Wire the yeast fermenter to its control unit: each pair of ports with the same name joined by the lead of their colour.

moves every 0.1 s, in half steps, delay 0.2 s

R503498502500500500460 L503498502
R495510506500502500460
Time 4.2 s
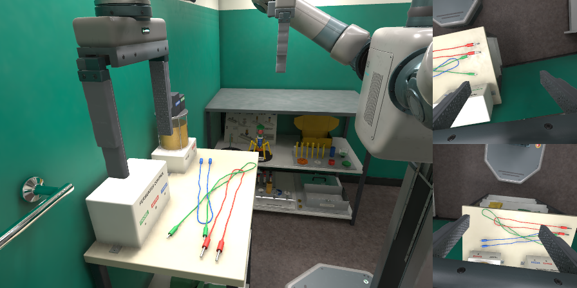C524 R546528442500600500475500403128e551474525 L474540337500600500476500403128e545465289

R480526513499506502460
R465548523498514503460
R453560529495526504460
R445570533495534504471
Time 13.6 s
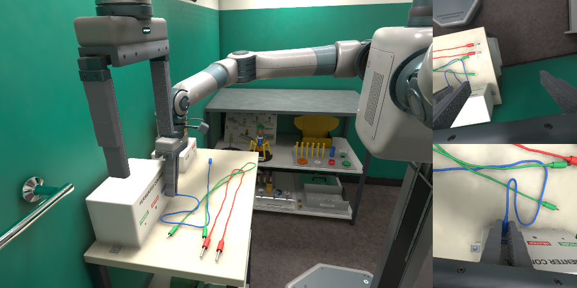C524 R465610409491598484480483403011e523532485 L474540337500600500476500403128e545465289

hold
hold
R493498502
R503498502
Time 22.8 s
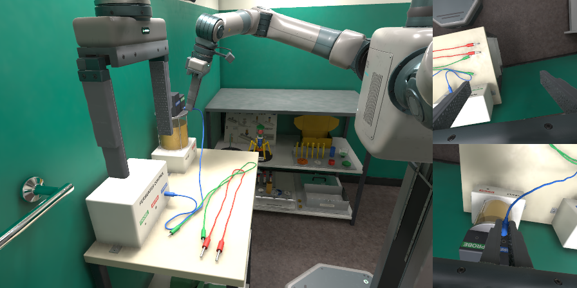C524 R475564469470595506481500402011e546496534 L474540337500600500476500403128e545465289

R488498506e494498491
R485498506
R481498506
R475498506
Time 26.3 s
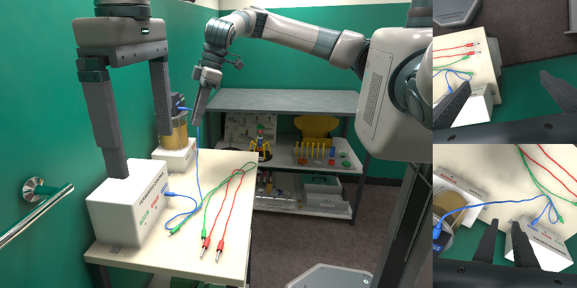C524 R483570437469595494528503404024e536498518 L474540337500600500476500403128e545465289

R531544396502454501500
R533544397502456501500
R533544397502456501500e470532430
R532544399502454501500e473532429
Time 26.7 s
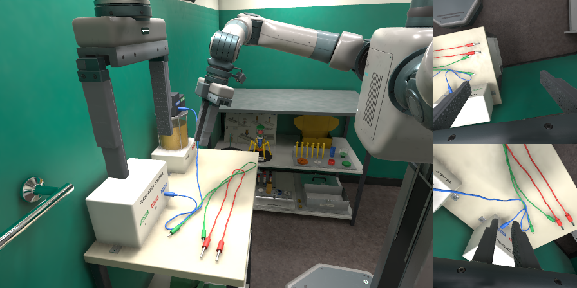C524 R489579416473595486557504418024e530504507 L474540337500600500476500403128e545465289

R530544397499454502500e476532429
R532544399499454502500e477542428
R532544399499456502500e480544424
R532544399500456503500
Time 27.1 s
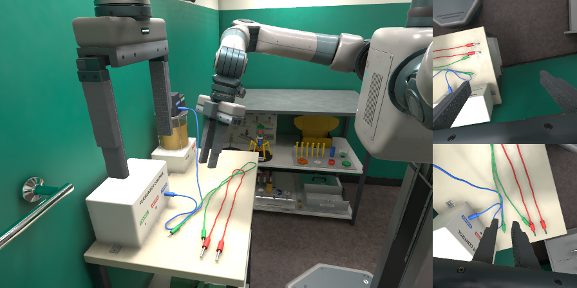C524 R493586400476595480575505434024e525510494 L474540336500600500476500403128e545465289

R531546403500456503500
R530546407500456503500
R526546419499460502500
R522546431499466502500
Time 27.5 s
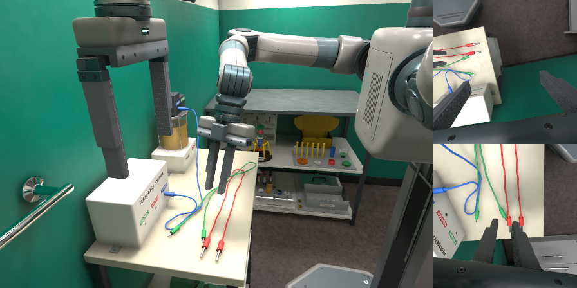C524 R499595382482595475590506457024e523517480 L474540336500600500476500403128e545465289

R516546452499476502500
R511544468499484502500
R506530485
R504514495499496502500
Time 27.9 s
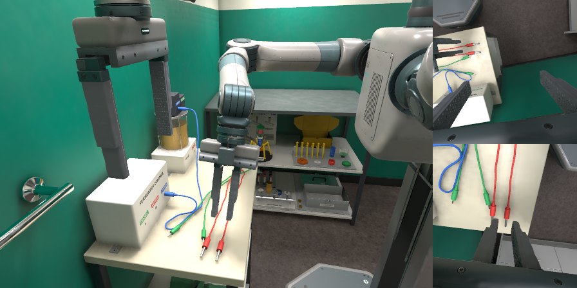C524 R502603370487595472597506475024e522524472 L474540336500600500476500403128e545465289

R503502500
hold
hold
hold
